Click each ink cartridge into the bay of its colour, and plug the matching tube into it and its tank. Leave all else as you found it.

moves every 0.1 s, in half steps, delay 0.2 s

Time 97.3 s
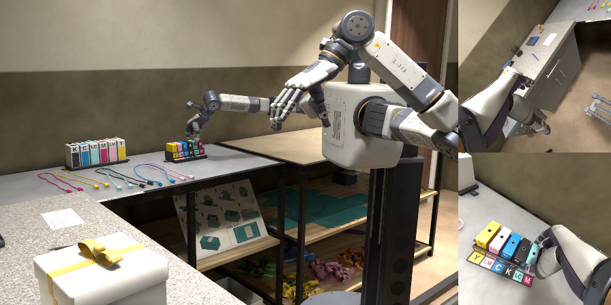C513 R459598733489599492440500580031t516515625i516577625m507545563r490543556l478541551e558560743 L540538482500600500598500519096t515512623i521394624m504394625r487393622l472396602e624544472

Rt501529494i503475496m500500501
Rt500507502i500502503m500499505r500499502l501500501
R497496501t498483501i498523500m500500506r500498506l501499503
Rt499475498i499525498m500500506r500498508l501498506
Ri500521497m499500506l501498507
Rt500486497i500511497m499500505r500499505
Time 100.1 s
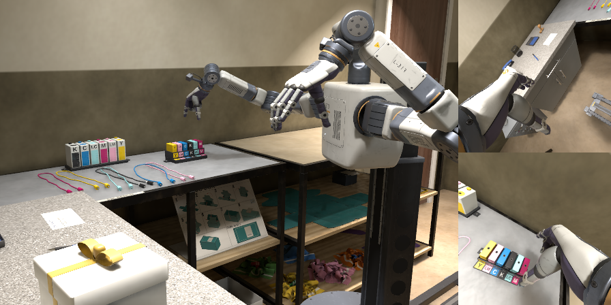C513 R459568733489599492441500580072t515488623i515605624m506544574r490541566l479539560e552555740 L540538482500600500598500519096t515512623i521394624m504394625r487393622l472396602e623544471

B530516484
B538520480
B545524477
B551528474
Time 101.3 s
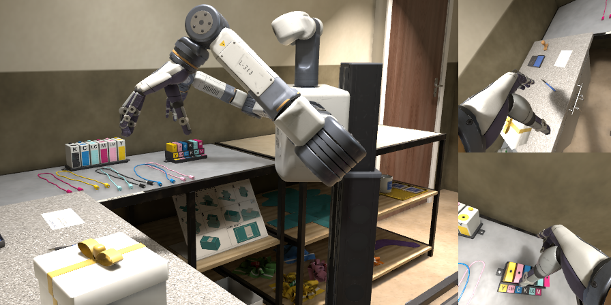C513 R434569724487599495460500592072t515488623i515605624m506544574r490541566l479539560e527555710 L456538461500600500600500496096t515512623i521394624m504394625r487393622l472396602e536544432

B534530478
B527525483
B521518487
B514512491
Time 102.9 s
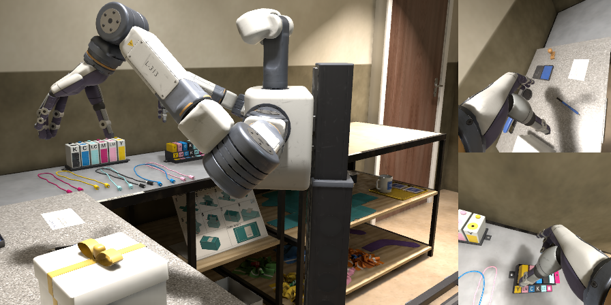C513 R427569719487599496468500595072t515488623i515605624m506544574r490541566l479539560e518555698 L428538455500600500599500488096t515512623i521394624m504394625r487393622l472396602e505544419

R467496437498466503500i500489501
R452510415498464503500t500512500i500487498
R443520401498464503500t500509496i500487489
R443520398497462505500t500511490i501485483
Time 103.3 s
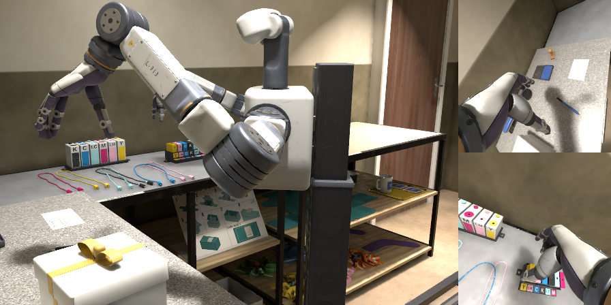C513 R421568706486599492448500585054t515500624i515593625m506544574r490541566l479539560e516556697 L428538455500600500599500488096t515512623i521394624m504394625r487393622l472396602e505544419

R444520397495462504500t501512483i501489485
R444520397495462504500t500509486i501491492
R443524398495462504500t501511491i501490498e454516481
R443526398495462504500t501511497i502488500
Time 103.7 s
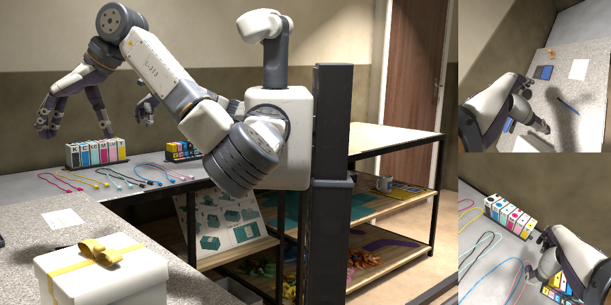C513 R409572684486598485426500567031t516514610i516576608m506544574r490541566l479539560e507561693 L428538455500600500599500488096t515512623i521394624m504394625r487393622l472396602e505544419

R444528399496464502500t501510499i500495500
R444532399496464502500t501509499i501495500
R445534402494464503500t500497499i500499499r500500499
R445538402495462502500t500498499i501495498m500500498r500500498l500500498
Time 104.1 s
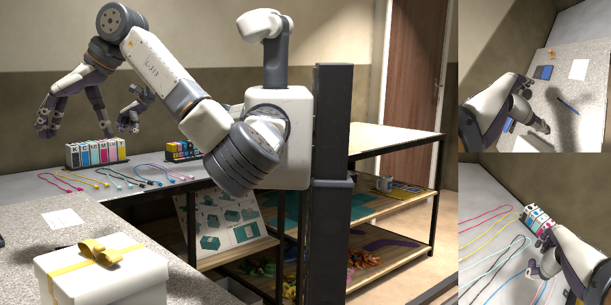C513 R397579662490597479410500545014t517526607i517567608m506544574r490541566l479539560e496566687 L428538455500600500599500488096t515512623i521394624m504394625r487393622l472396602e505543419

R443540401495462502500t500499500i500499500m500499500r500499500l501500500
R444540404495464502500m500500501
R445544402495466502500t500504500m500500501r500500501l500500501e446520449
R445544402496466502500e446514446
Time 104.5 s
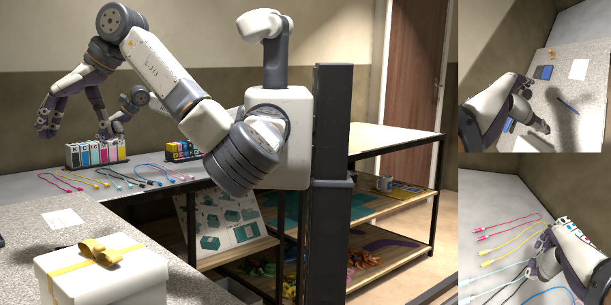C513 R385587641496596473402501518013t517525606i518564607m506543574r490540566l479539559e483571678 L428538455500600500599500488096t515512623i521394624m504394625r487393622l472396602e505543419

R446542405496466502500t500504499i500496499m500500499r500501499l500500499
R447544408495464502500t501503500i500499500m500500501r500500499l501500500
R452548418494464499500t500503499i500497499m500500499l500500499
R462552430496464500500t500501500i500501500m500500501r500500501l500500501
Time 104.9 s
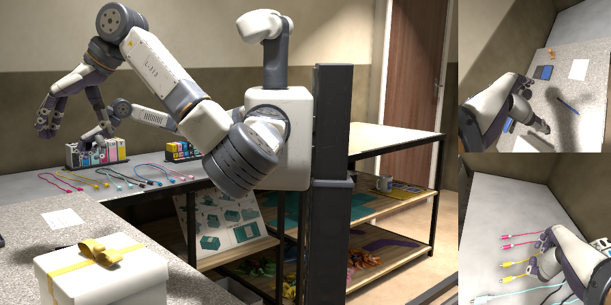C513 R374596620503595470400500492009t517529606i518563607m506543574r490540566l479539559e471574664 L428538455500600500599500488096t515512623i521394624m504394625r487393622l472396602e505544419

R475548458496470500500i500501500
R488540481497476501500t500499501
R497520498499486502500
R500506500
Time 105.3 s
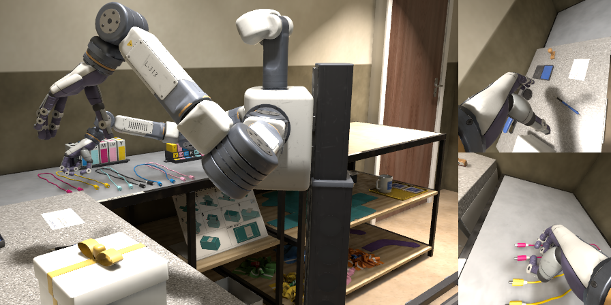C513 R369606609511594468404501471008t517530606i518564607m506543574r490540566l479539560e465575654 L428538455500600500599500488096t515512623i521394624m504394625r487393622l472396602e505544419

R502500501
hold
R500502500
R501508498
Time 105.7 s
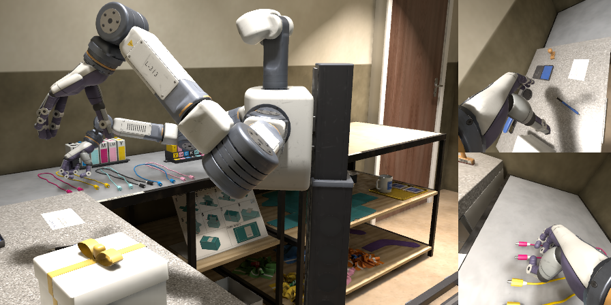C513 R369607609511594468406500467009t517530606i518564607m506543574r490540567l479539560e464576652 L428538455500600500599500488096t515512623i521394624m504394625r487393622l472396602e505544419

R502518497502502501500
R503528495
R504534493502502501500
R501534494
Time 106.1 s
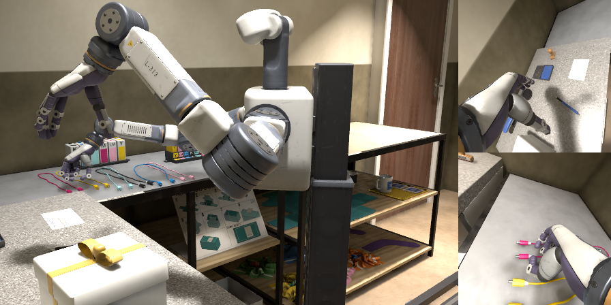C513 R369611609510595469405500468009t517530606i518564607m506543574r490540567l479539560e465578652 L428538455500600500599500488096t515512623i521394624m504394625r487393622l472396602e505544419

R500530496502500501500
R501522498
R501514498
R500506500
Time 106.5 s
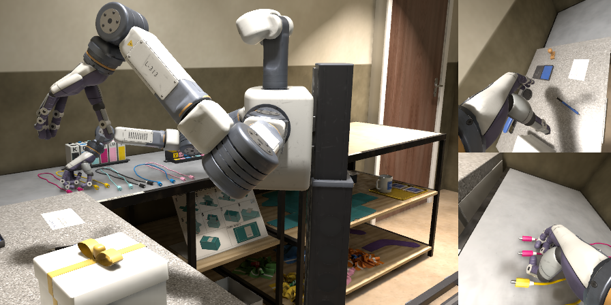C513 R369617608510595470405500468009t517530606i518564607m506543574r490540567l479539560e466581651 L428538455500600500599500488096t515512623i521394624m504394625r487393622l472396602e505544419

hold
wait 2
R500504500t500505500i500495500
R500506500
hold
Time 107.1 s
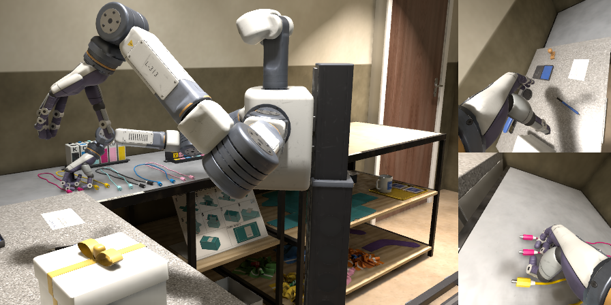C513 R369618608510595470405500468009t518530606i518564608m506543574r490540567l479539560e466581651 L428538455500600500599500488096t515512623i521394624m504394625r487393622l472396602e505544419

Ri501495500
Ri501495500
Rt500498500i500499500
Rt500501499i500498499m500500499r500500499l500500499
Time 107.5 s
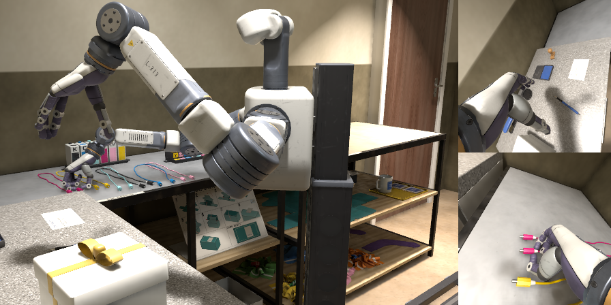C513 R369618608510595470405500468002t518534606i518558608m506543574r490540567l479539560e466581651 L428538455500600500599500488096t515512623i521394624m504394625r487393622l472396602e505544419

Rt500506497i501493496m500500497r500500497l501500497
R500500500t501509496i502491495
R500492500m500500497r500500497
R500478500t500505499i500496499m500500497r500500497l501500497
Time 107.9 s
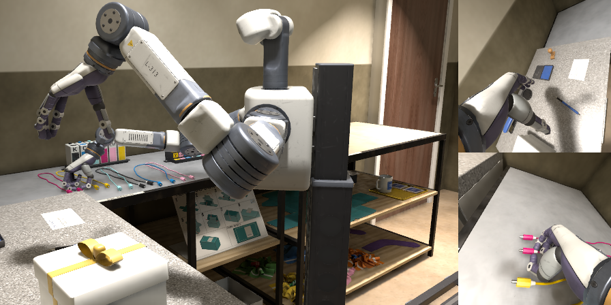C513 R369618608510595470405500468000t518535605i519555606m506543573r490540565l479539558e466581651 L428538455500600500599500488096t515512623i521394624m504394625r487393622l472396602e505544419

R500470500t500502500i500499500m500500497
R500464500i500498500m500500497r500500497
R499464502t500503499m500500497r500500497l500500498
R499468502i500497499m500500497l500500498
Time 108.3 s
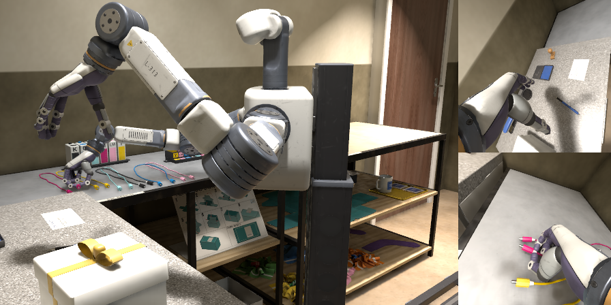C513 R369614607510595470405500468000t518536605i519554607m506543569r490540562l479539555e465579652 L428538455500600500599500488096t515512623i521394624m504394625r487393622l472396602e505544419

R500478500
R500486500i500496499m500501498r500501498l500501499
hold
hold
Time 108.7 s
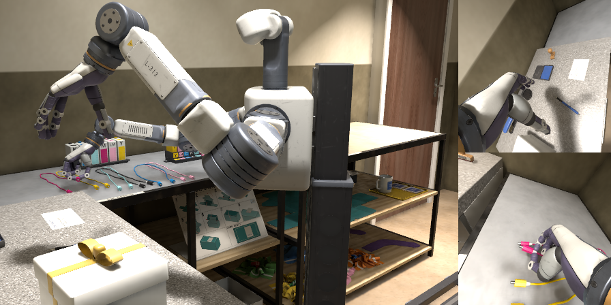C513 R369608608510595470405500468000t517536606i519554607m506543566r490540559l479539553e465577652 L428538455500600500599500488096t515512623i521394624m504394625r487393622l472396602e505544419

Rt501504498m500501499r500501499l500501499
R500498500503500499500
R501478507511500501500e500480509
R500458521521502507500r499501499l500501500e498466520
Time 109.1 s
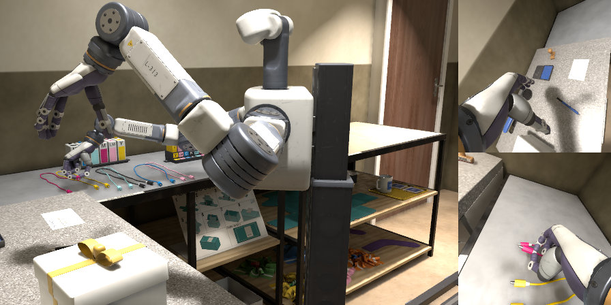C513 R369607608510595470405500468000t517536606i519554608m506545564r490541558l479541552e465577652 L428538455500600500599500488096t515512623i521394624m504394625r487393622l472396602e505544419

R499446550533502512500
R499448575541502512500
R497448595547502515500t501505498i501496498
R497450599547502515500
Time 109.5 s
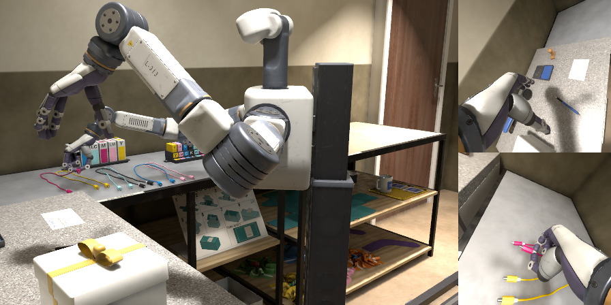C513 R369599616504599488405500469000t518536606i519554608m506545564r490542557l478542552e465569658 L428538455500600500599500488096t515512623i521394624m504394625r487393622l472396602e505544419

R497450602548502513500
R499454598548504513500
R498458600549504514500
R496462604549502514500
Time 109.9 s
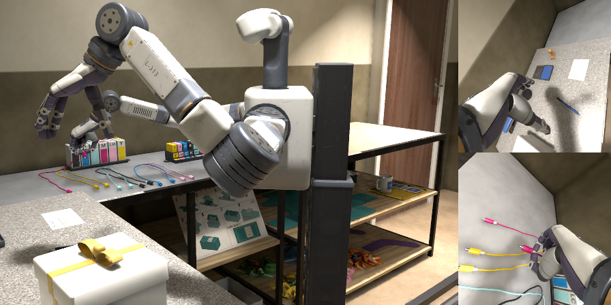C513 R368588639493597523404500471000t518537606i519554608m506545564r490542557l478542552e468562665 L428538455500600500599500488096t515512623i521394624m504394625r487393622l472396602e505544419

R496466604550502512500e520474530
R495468605552502513500
R495472605551502515500
R495476605549502514500
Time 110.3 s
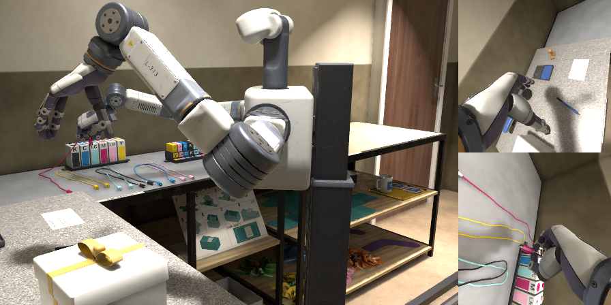C513 R366579662484581557404500473000t518537606i519554608m506545564r490542557l478542552e472557671 L428538455500600500599500488096t515512623i521394624m504394625r487393622l472396602e505544419

R496480613552504513500m500500499
R496484608552504513500l500500499
R496498592550502512500t501506498i501495497r500501499
R497512574547502511500t501507497i501494497
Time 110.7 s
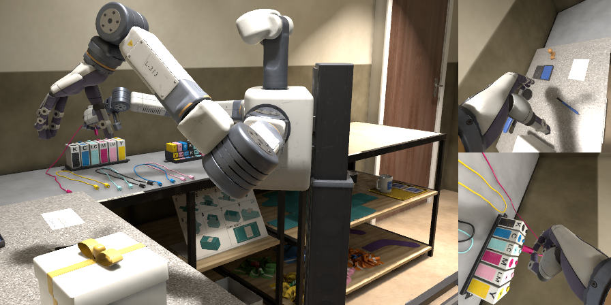C513 R365573687479552583403500475000t518537606i519554608m506545564r490542557l478542552e477557676 L428538455500600500599500488096t515512623i521394624m504394625r487393622l472396602e505544419

R497524542539502508500i501493496
R500528516527502506500t501508496i501492496e503516499
R500520500514500503500t501505497i501494497
Rt500504498i500496498
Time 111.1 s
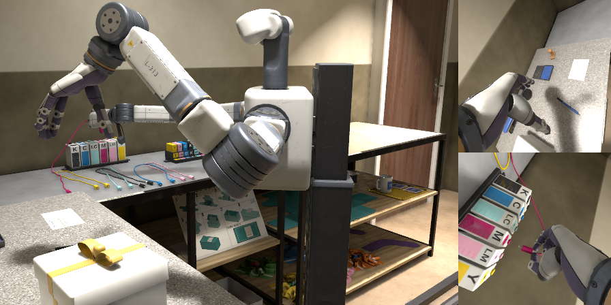C513 R364575701478522595403501477000t518537606i519554608m506545563r490543556l478542551e479561677 L428538455500600500599500488096t515512623i521394624m504394625r487393622l472396602e505544419

hold
hold
R500500500i501496498
hold
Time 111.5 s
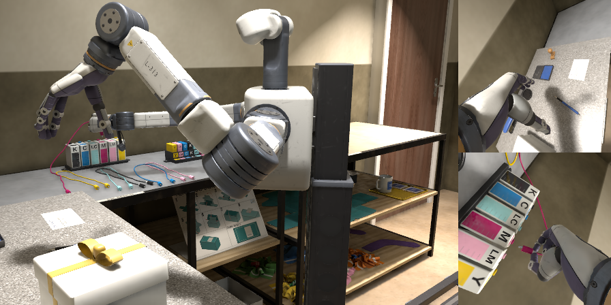C513 R364576701477518596403500477000t517537606i519554608m506545563r490543556l478542551e479562677 L428538455500600500599500488096t515512623i521394624m504394625r487393622l472396602e505544419

hold
hold
hold
hold
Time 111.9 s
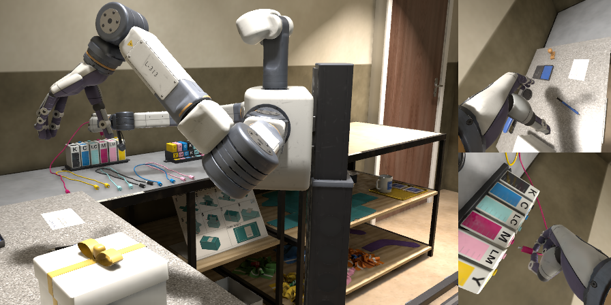C513 R364576700477518596403500477000t517537606i519554608m506545563r490543556l478542551e479562677 L428538455500600500599500488096t515512623i521394624m504394625r487393622l472396602e505544419

hold
hold
hold
hold
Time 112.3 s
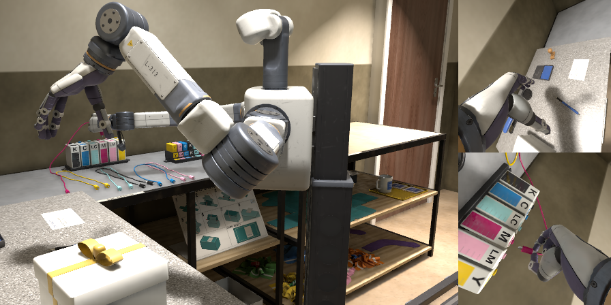C513 R364576700477518596403500477000t517537606i519554608m506545563r490543556l478542551e479562677 L428538455500600500599500488096t515512623i521394624m504394625r487393622l472396602e505544419

hold
hold
hold
hold
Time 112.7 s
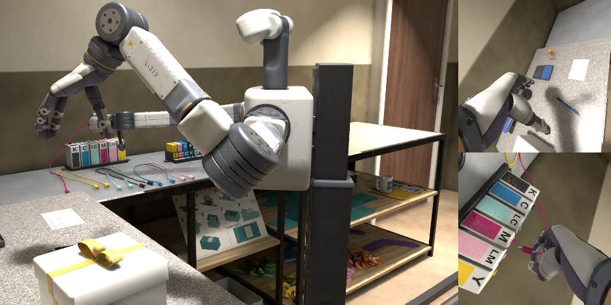C513 R364576701477518596403500477000t517537606i519554608m506545563r490543556l478542551e479562677 L428538455500600500599500488096t515512623i521394624m504394625r487393622l472396602e505544419

hold
hold
hold
hold
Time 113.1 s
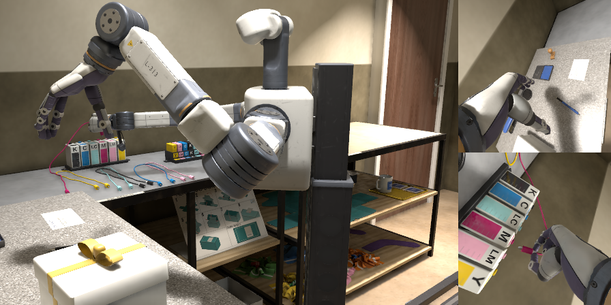C513 R364576701477518596403500477000t517537606i519554608m506545563r490543556l478542551e479562677 L428538455500600500599500488096t515512623i521394624m504394625r487393622l472396602e505544419

hold
R500504500497500505500t501506498i501494497
R500508500494500510500t501507497
R499514502492500514500i501494496
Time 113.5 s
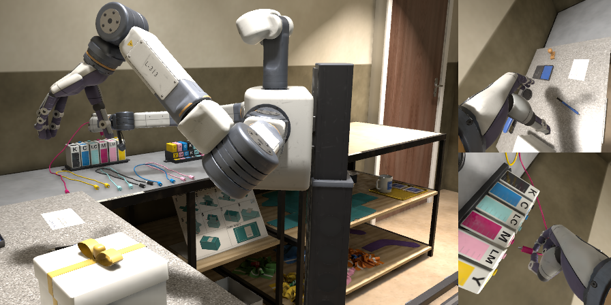C513 R364576700477518596403500477000t517537606i519554608m506545563r490543556l478542551e479562677 L428538455500600500599500488096t515512623i521394624m504394625r487393622l472396602e505544419

R499516502492500514500i501493496
R502512501493500512500
R502510501494500510500
R500510500
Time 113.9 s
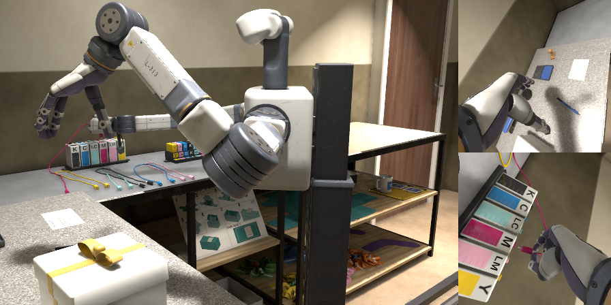C513 R364579701475522594403489477000t517537606i519554608m506545563r490543556l478542551e480565677 L428538455500600500599500488096t515512623i521394624m504394625r487393622l472396602e505544419

R500510500
R499512497
R500512500
R499514502
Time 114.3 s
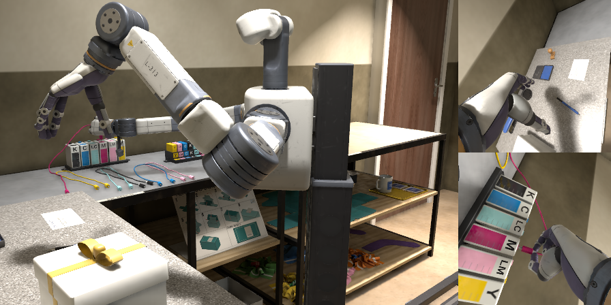C513 R364581701474523594404485477000t517537606i519554608m506545563r490543556l478542551e481566677 L428538455500600500599500488096t515512623i521394624m504394625r487393622l472396602e505544419

R500516504500500500500t502508496i501492495
R499516502t503509496i502491495
Rt503511495i502490494
Rt503512494i502488493
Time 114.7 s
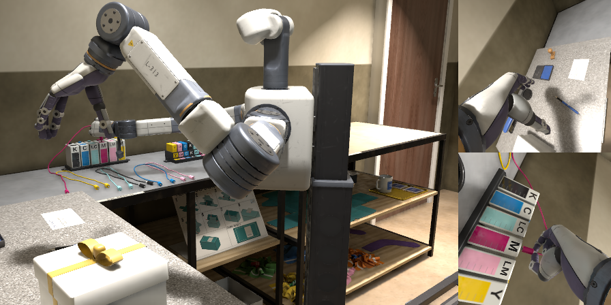C513 R364582701474522594404485477000t516538606i519554608m506545563r490543556l478542551e481567677 L428538454500600500599500488096t515512623i521394624m504394625r487393622l472396602e505544419

Rt503513493i502486491
Rt503513492i501485490
R501514503t503515491i502484489
R501520503t504516490i504483488
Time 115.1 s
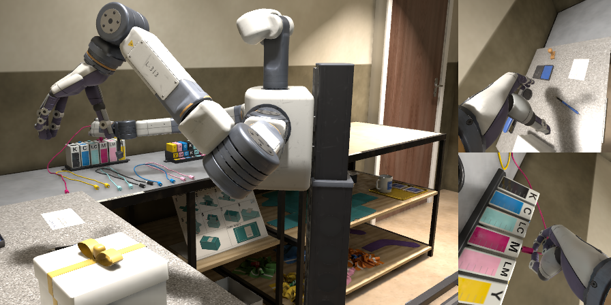C513 R364582701474522594404484477000t516539606i519554609m506545563r490543556l478542551e481567677 L428538454500600500599500488096t515512623i521394624m504394625r487393622l472396602e505544419

R502530504i504482488
R502540504
R502546505
R502544505i504482487
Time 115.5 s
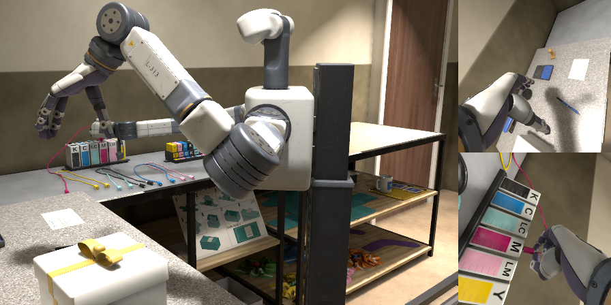C513 R364583701474522594404484477000t514540605i519555609m506545563r490543556l478542551e481568677 L429538454500600500599500488096t515512623i521394624m504394625r487393622l472396602e505544419

hold
hold
R500526504t506514492i504482488
R499514502t506512493i504484490
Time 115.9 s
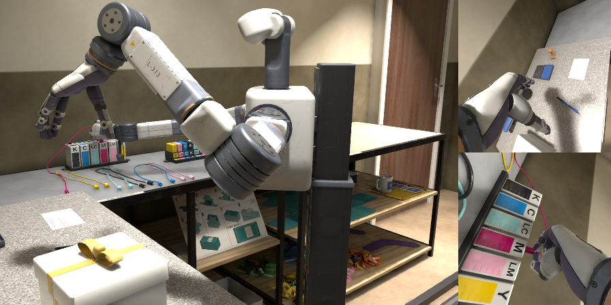C513 R365584701474522594404483477000t514540605i519555609m506545563r490543556l478542551e481569676 L429538454500600500599500488096t515512623i521394624m504394625r487393622l472396602e505544419

R500504500t505511494i503485491
R500498500t505510494i503486491
R500498500t504510495i503487492
hold
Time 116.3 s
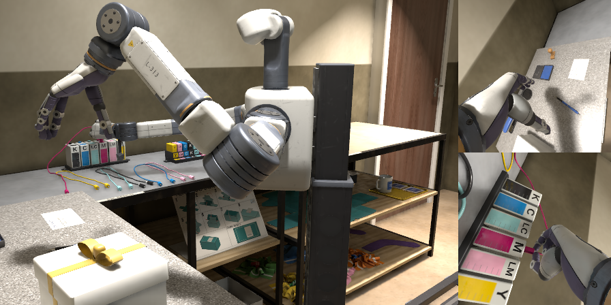C513 R365584701474523594404485477000t515540605i519555609m506545563r490543556l478542551e481568677 L428538455500600500599500488096t515512623i521394624m504394625r487393622l472396602e505544419

Rt503509496i502489494
Rt503505497i502492495m500500499
Rt502504498i501494496
R502500501i500493496
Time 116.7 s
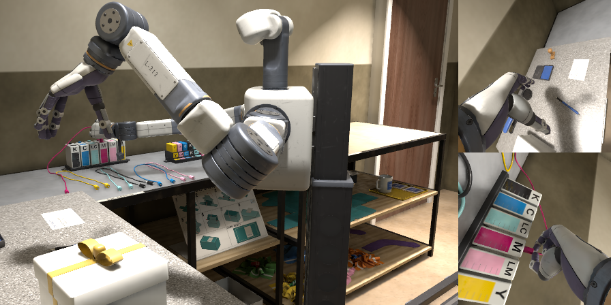C513 R365583700474522594404485477000t517539606i520554609m506545563r490543556l478542551e481568677 L428538455500600500599500488096t515512623i521394624m504394625r487393622l472396602e505544419

R500498500i500494496
Rm500500501
hold
hold
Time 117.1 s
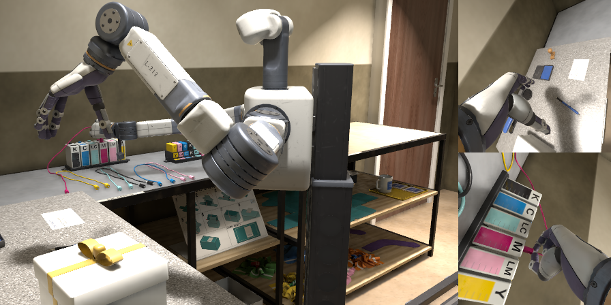C513 R365584701474523594404485477000t516538606i519554609m506545562r490543556l478542551e481568677 L428538455500600500599500488096t515512623i521394624m504394625r487393622l472396602e505544419

Rt501503499i501495497m500500501r500500501l500500501
Rt501499499i500501498m500499505r500498503l501499504
Rt501494501i499508499m500499508r500497507l501498506
Rt501493500i499510499m500499509r500498508l501498507
Rt500493501
R500502500t500496500m500499503r500500504l501499503
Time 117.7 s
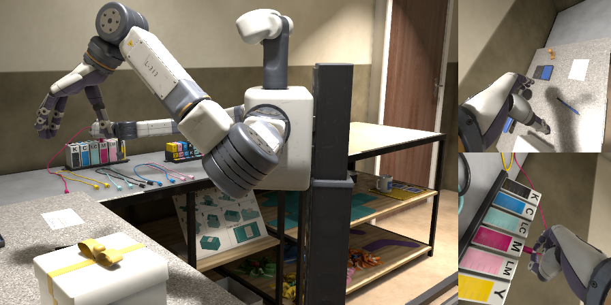C513 R365583700474522594404485477004t517533606i518560608m506544570r490540562l478540557e481568677 L428538455500600500599500488096t515512623i521394624m504394625r487393622l472396602e505544419

Rm500500502
Rl500500501
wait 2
R502502497
R504500489
